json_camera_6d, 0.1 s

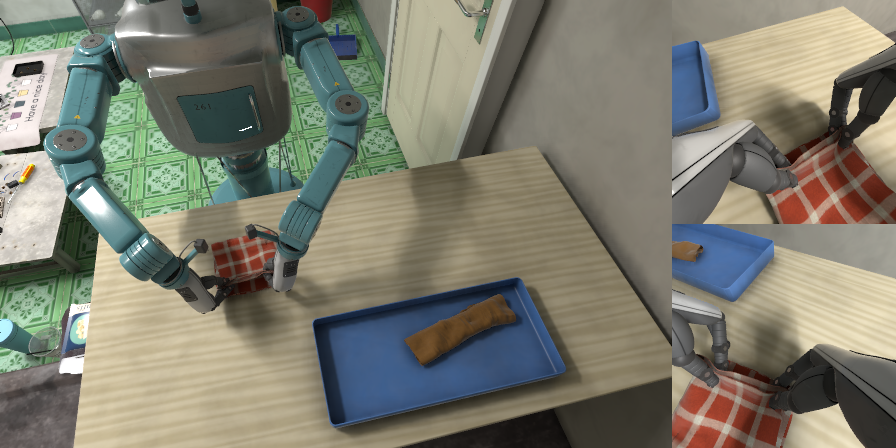R -253 141 922, 31 -10 94, 19 98 4, 0, tips 16 40 126, 26 50 126, 2 49 126. L -160 114 938, -51 6 86, -19 -98 -4, 0, tips 14 -38 125, 17 -52 126, 4 -52 126. Base. Camera 877, -2 -54 -84
{"right": {"position": [-0.253, 0.141, 0.922], "rotation": [0.931, -0.161, -0.327, 0.185, 0.982, 0.044], "gripper": 0.000, "thumb": [0.016, 0.040, 0.126], "index": [0.026, 0.050, 0.126], "middle": [0.002, 0.049, 0.126]}, "left": {"position": [-0.160, 0.114, 0.938], "rotation": [-0.838, 0.184, -0.513, -0.189, -0.981, -0.044], "gripper": 0.000, "thumb": [0.014, -0.038, 0.125], "index": [0.017, -0.052, 0.126], "middle": [0.004, -0.052, 0.126]}, "base": [0.000, 0.000, 0.000]}

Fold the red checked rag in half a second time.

{"right": {"position": [-0.255, 0.139, 0.920], "rotation": [0.930, -0.163, -0.328, 0.186, 0.982, 0.040], "gripper": 0.000, "thumb": [0.017, 0.065, 0.116], "index": [0.020, 0.037, 0.120], "middle": [0.005, 0.041, 0.121]}, "left": {"position": [-0.161, 0.112, 0.936], "rotation": [-0.839, 0.183, -0.512, -0.190, -0.981, -0.040], "gripper": 0.000, "thumb": [0.017, -0.063, 0.116], "index": [0.020, -0.035, 0.119], "middle": [0.005, -0.045, 0.122]}, "base": [0.000, 0.000, 0.000]}
